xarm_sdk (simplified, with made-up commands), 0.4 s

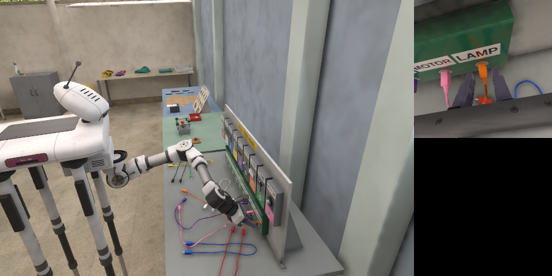R 786 -399 73, 70 -9 -70, -14 -99 0, 30. Base. Camera 375 -1157 879, 26 87 -42, 95 -30 -4
arm.set_servo_cartesian([786.1, -398.8, 73.1, -179.7, -45.3, -8.0])
arm.set_gripper_position(231)
base.move(0.0, 0.0, 0.0)

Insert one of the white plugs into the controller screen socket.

arm.set_servo_cartesian([742.5, -356.8, 101.8, -179.7, -45.3, -23.9])
arm.set_gripper_position(323)
